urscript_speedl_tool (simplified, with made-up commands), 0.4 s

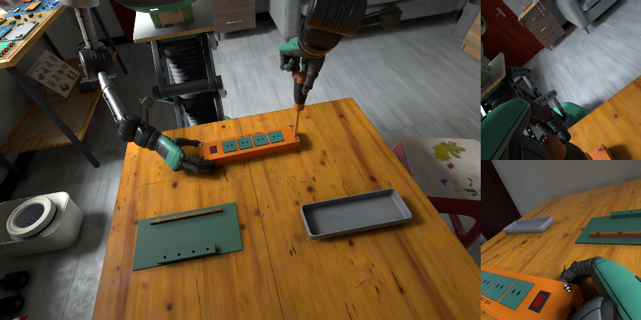R -159 533 476, 78 55 31, 37 0 -93, 68, tips 15 6 124, 23 90 125, 6 88 125, -10 43 56, -22 42 51. L 109 334 493, -4 100 5, 14 6 -99, 24, tips 14 -27 124, 23 -65 125, 6 -67 126, -10 -43 56, -21 -38 54. Base. Camera 1237, -8 77 64, 99 10 0

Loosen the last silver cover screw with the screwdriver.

right: speedl(in_tool([0.000, 0.000, 0.000, 0.00, 0.00, 0.00]), a=5)
right: rq_move(115)
right: set_thumb([0.000, 0.000, 0.000])
right: set_index([0.000, 0.000, 0.000])
right: set_middle([0.000, 0.000, 0.000])
right: set_ring([0.000, 0.000, 0.000])
right: set_little([0.000, 0.000, 0.000])
left: speedl(in_tool([0.003, -0.001, 0.020, 0.00, 0.00, 0.00]), a=5)
left: rq_move(230)
left: set_thumb([0.000, 0.000, 0.000])
left: set_index([0.000, 0.000, 0.000])
left: set_middle([0.000, 0.000, 0.000])
left: set_ring([0.000, 0.000, 0.000])
left: set_little([0.000, 0.000, 0.000])
set_base([0.000, 0.000, 0.000])
